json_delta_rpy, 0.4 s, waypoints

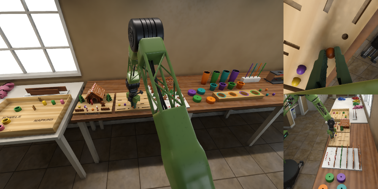R 845 166 12, 0 0 -100, -74 -68 0, 18. Base. Camera 27 185 757, 80 -9 -60, -11 -99 0

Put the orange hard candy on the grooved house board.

{"arm": {"position": {"x": -0.1, "y": 0.0, "z": 0.3}, "grip": 0.33}, "base": {"forward": 0.0, "left": -0.1, "turn_left": 0.0}}
